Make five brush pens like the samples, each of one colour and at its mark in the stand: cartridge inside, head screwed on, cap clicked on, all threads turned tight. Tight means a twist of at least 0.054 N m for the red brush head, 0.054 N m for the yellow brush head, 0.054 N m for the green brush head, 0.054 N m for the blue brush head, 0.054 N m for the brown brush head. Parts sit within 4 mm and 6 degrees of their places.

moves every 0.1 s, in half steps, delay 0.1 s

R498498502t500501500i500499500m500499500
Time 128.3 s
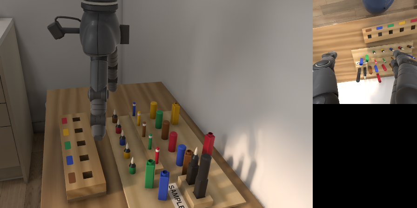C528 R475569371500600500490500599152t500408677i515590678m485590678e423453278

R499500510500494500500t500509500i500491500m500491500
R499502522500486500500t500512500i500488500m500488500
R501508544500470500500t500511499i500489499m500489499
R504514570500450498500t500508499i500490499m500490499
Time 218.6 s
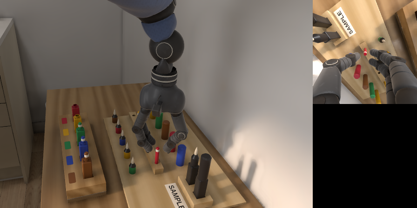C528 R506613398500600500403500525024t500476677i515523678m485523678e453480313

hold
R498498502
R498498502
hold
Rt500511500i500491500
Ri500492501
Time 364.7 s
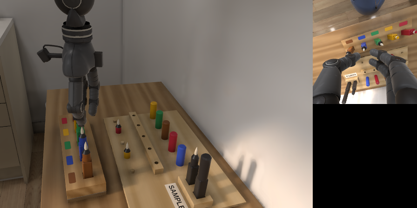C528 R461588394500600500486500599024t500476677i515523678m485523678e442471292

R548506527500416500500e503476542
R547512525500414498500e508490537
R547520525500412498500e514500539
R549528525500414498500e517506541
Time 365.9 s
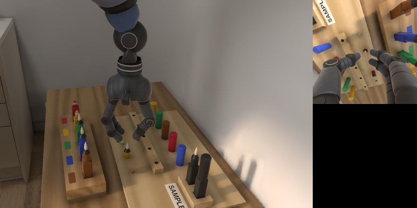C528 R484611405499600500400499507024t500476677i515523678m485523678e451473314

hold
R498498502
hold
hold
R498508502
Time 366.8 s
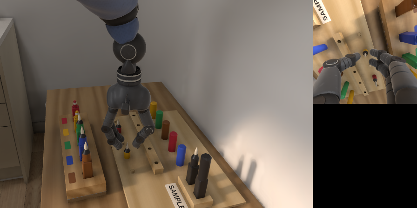C528 R484618406500600500400500506024t500476677i515523678m485523678e453478315

R498530502
R496520502e506514504
R496510502
R498502502
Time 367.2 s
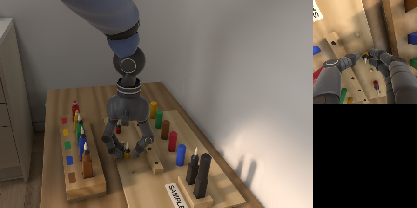C528 R484625406500600500400500506024t500476677i515523678m485523678e455482316

hold
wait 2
Rt500506500i500491500m500492501
hold
Ri500492500m500491500
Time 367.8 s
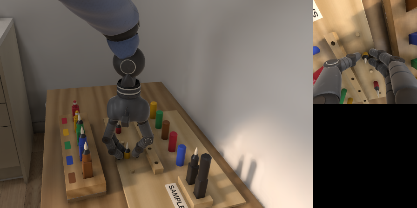C528 R484625406500600500400500506015t500480677i515517679m485518679e455483316

hold
hold
Ri500498499
Rt500501499i500497499
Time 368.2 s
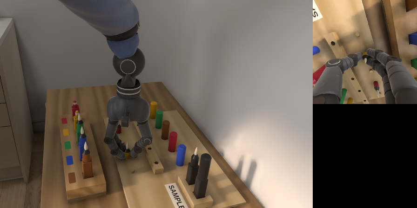C528 R484625406500600500400500506010t500481677i515514679m485513678e455483316

Rt500502499i500496499
Rt500503498i500495499
hold
hold
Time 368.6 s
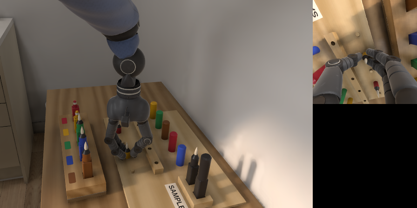C528 R484625406500600500400500506007t500482676i515511678m485513678e455483316

R498480502i500498499m500499500
R496462504500494500500t500502500i500499498m500498499
R483444509500468500500t500501501i500500498
R469434514500440500500e476442507
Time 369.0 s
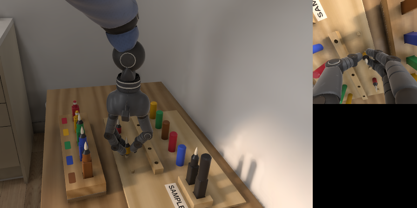C528 R483618407500600500400500496007t500482676i515512677m485513678e453478316

R459434519500418500500e471432516
R453444521498408500500t500500499i500501502m500500501
R452452523498404502500i500500502
R454456523500404502500i500498502e475450520
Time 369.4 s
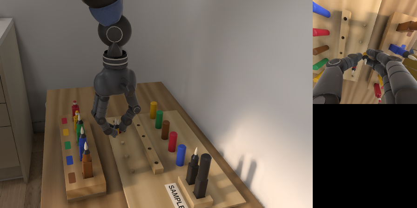C528 R474606411500600499424500435009t500482676i515513678m485513679e447463320

R453460521500404502500e473450520
R453460521500404500500t500501500m500499499e471452520
R452462523500402500500t500502500i500499499m500498498e471454522
R452466523500402502500e470456524
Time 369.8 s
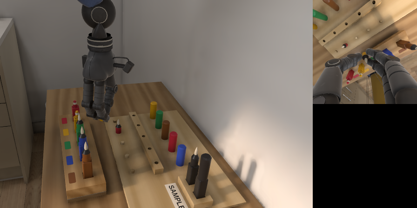C528 R463597415500600500489500401008t500482676i515512679m485513678e439451325

R452470523500402502500e473460522
R452472523500402502500e473462522
R455478521500404500500e474464524
R455486521500406500500e476470525
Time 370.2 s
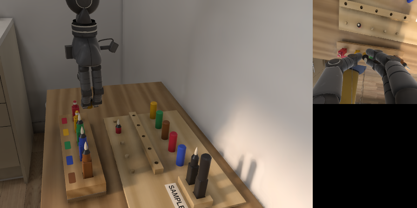C528 R453592419500600499559499419008t500482677i515512679m485513678e432441331

R459496520500416502500e484482525
R465506518500430502500e493490524
R475514513502450502500
R484518507500468500500
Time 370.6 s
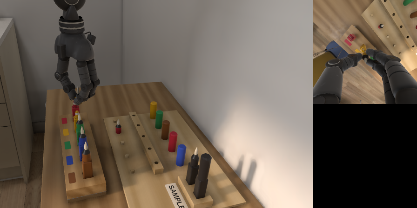C528 R446593423500600500592500461008t500482677i515512679m485513678e430438336

R490514505500484500500
R496508504
R498502502
hold
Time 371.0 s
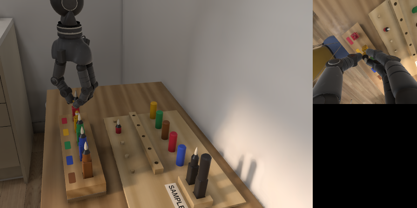C528 R445596423500600500595500468008t500482677i515512679m485513678e431439338

hold
R498508502
R500518504500498500500
R500524504
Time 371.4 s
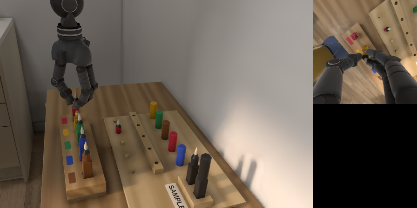C528 R445598423499600500595501468008t500482677i515512679m485513678e432441339

R500526502
R498522502
R498518502
R498514502
